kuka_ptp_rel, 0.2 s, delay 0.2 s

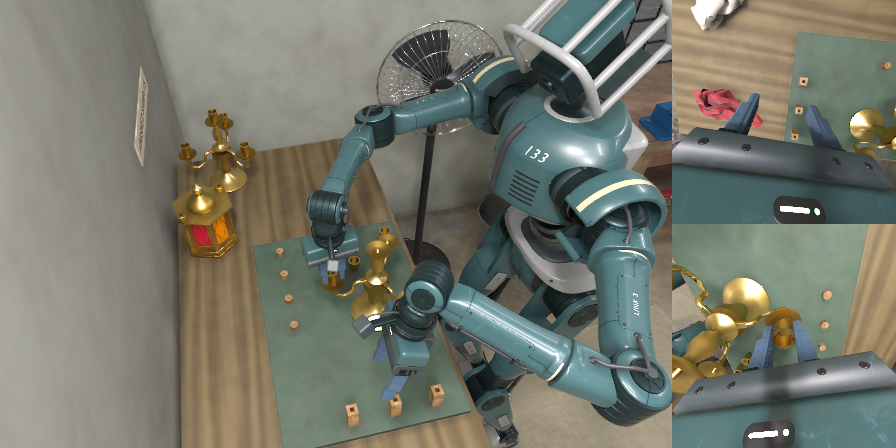R joints 84 1 -82 61 -98 95 -36, 522 34 181, -2 0 -100, 99 10 -2, 27. L joints 84 64 -71 106 -104 93 32, 498 335 273, 31 8 -95, -11 -99 -11, 66. Torso joints 449. Base. Camera 652 745 1081, -14 -69 -72, -97 23 -3

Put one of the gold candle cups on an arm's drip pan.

R: PTP_REL {A1 -0.01, A2 0.02, A3 0.02, A4 0.02, A5 0.00, A6 -0.01, A7 0.18}
R: GRIP(38.9)
